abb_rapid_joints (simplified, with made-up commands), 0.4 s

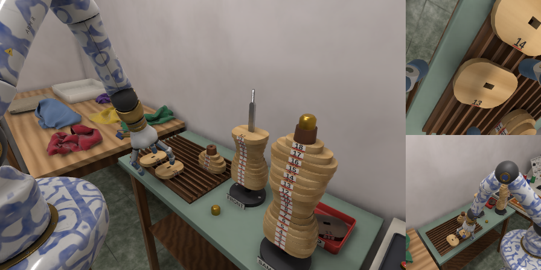R joints -33 37 -4 122 -40 8 69, 459 184 843, 27 0 -96, 96 0 27, 104, tips 0 -60 147, 53 30 147, -52 30 146. Torso joints 569. Base. Camera 121 -441 1275, 60 67 -44, 73 -68 -4
MoveAbsJ [-32.9,37.4,-4.2,122.5,-40.5,8.5,69.5], v10, fine, tool0;
g_MoveTo 104.4;
Set_thumb [0.0,-60.1,146.6];
Set_index [52.6,30.1,146.7];
Set_middle [-51.8,30.2,146.4];
Set_torso [569.3];
Set_base [0.0,0.0,0.0];

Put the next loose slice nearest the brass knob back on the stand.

MoveAbsJ [-33.7,46.2,-8.3,118.1,-40.8,2.8,69.4], v150, fine, tool0;
g_MoveTo 98.3;
Set_thumb [0.0,-55.0,146.5];
Set_index [48.1,27.6,146.7];
Set_middle [-47.8,27.7,146.4];
